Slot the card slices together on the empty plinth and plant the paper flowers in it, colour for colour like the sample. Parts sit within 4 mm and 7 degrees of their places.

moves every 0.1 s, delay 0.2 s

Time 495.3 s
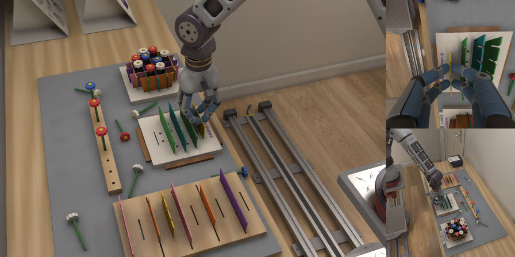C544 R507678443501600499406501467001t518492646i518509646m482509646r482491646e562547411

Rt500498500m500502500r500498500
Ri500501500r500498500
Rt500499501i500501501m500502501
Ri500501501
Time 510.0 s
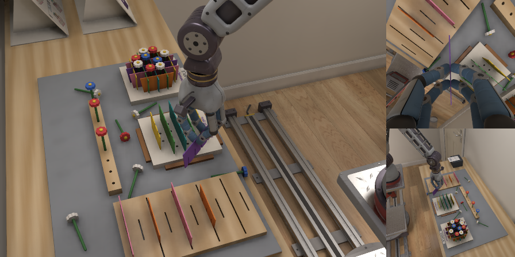C544 R507664416500600499418500557000t518493646i518506646m482506646r482493646e571537394

R478496538501534500500
R485502525501522501500
R492508513500510501500
R497507504
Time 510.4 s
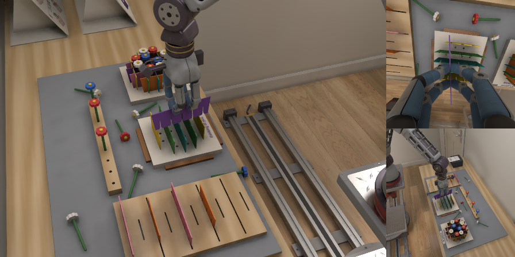C544 R496662435500600500460500591000t518493646i518506646m482506646r482493646e564543403

hold
R500500500501500500500
hold
hold
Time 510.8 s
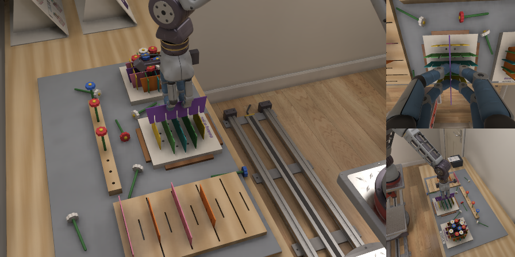C544 R494664438500600500468500595000t518493646i518506646m482506646r482493646e562545405

hold
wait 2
R500504500500499501500
R500509501501499502500
R500513501
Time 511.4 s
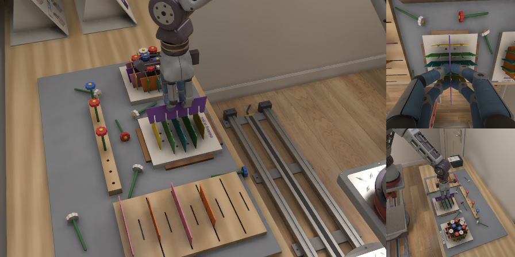C544 R494664438500600500468499595000t518493646i518506646m482506646r482493646e562545405

R500514500
R500515500
R500515500
R500515500
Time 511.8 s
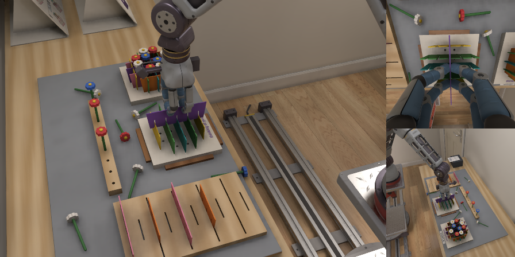C544 R494669438498600501467498595000t518493646i518506646m482506646r482493646e561546406

R500514500
R500513500
R500511500
R500507500
